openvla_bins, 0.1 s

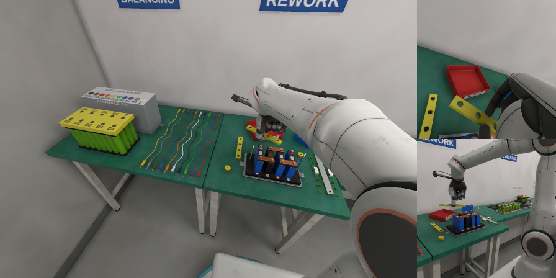R 246 -15 726, 2 72 69, 69 -51 51, 8, tips 24 45 154, 25 84 157, 9 64 89, -14 61 79, -31 60 72. Base. Camera 626, 0 -74 -67

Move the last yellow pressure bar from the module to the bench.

115 123 134 128 146 145 0 128 128 128 128 128 128 128 128 128 128 128 128 128 128 128 128 128 128
